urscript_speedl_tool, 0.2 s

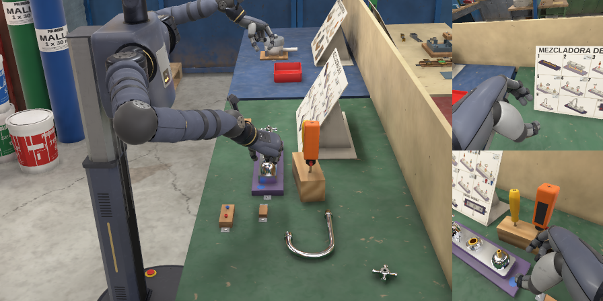R 75 705 1412, -4 86 50, 99 -1 10, 27, tips 15 17 124, 15 76 125, 6 43 74, -10 40 66, -21 39 60. L 112 555 2047, 19 87 -46, -92 0 -39, 38, tips 15 -21 124, 23 -74 125, 6 -73 126, -10 -41 66, -21 -39 60. Base. Camera 838, -2 43 90, 100 6 0

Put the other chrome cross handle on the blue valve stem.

speedl(in_tool([-0.238, -0.057, -0.143, -0.35, 0.11, 0.64]), a=5) # right
rq_move(183) # right
set_thumb([0.000, 0.000, 0.000]) # right
set_index([0.000, 0.000, 0.000]) # right
set_middle([0.000, 0.000, 0.000]) # right
set_ring([0.000, 0.000, 0.000]) # right
set_little([0.000, 0.000, 0.000]) # right
speedl(in_tool([0.000, 0.000, 0.000, 0.00, 0.00, 0.00]), a=5) # left
rq_move(155) # left
set_thumb([0.000, 0.000, 0.000]) # left
set_index([0.000, 0.000, 0.000]) # left
set_middle([0.000, 0.000, 0.000]) # left
set_ring([0.000, 0.000, 0.000]) # left
set_little([0.000, 0.000, 0.000]) # left
set_base([0.000, 0.000, 0.00])
